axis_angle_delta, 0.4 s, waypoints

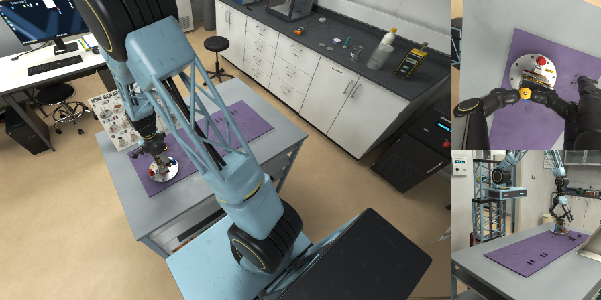R 612 88 128, -1 0 -100, 97 23 0, 17, tips 0 -22 157, 30 106 171, 0 18 159, -30 101 174. Base. Camera -1 159 914, 49 -36 -80, -59 -81 0

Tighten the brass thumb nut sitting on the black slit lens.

position: -0.1 0.1 -0.3; rotation: 0.07 -0.17 -0.98 0.5; gripper: 2.1; thumb: 0.0 -0.3 0.0; index: 0.0 -0.1 0.1; middle: 0.0 0.2 0.0; ring: 0.0 0.2 -0.1
base: 0.0 0.0 0.0
